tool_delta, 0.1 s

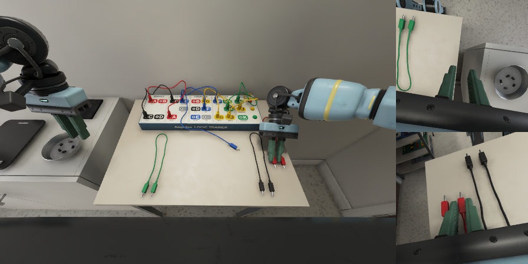R 271 449 215, -7 65 -76, -100 0 10, 13. L -320 304 216, -3 96 -28, -99 0 11, 22. Base. Head 0 54. Camera 1265, 0 81 59, 100 0 0

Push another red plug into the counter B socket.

R499499501500500500487 L500500500
